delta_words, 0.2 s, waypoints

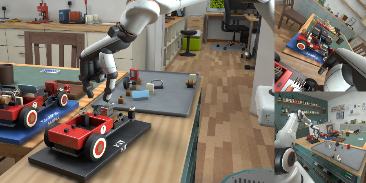R -115 279 864, -1 100 1, -86 -2 51, 20, tips 21 37 176, 21 96 178, 9 61 104, -14 58 94, -31 56 84. Base. Camera 1137, 0 30 95, 100 -1 0

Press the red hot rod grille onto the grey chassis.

R up 10 away 20 tipaway 0 open 1t500499500i500501500m500501502r500500499l501499500 B500500500
